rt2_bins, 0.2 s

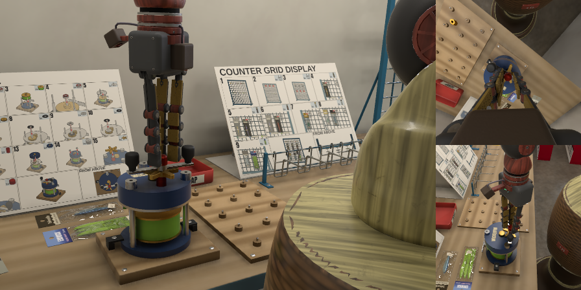R 405 -96 188, 1 0 -100, 3 100 0, 24. Camera 84 472 385, 36 -89 -28, -93 -38 2

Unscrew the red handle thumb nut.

0 128 128 128 128 128 128 236
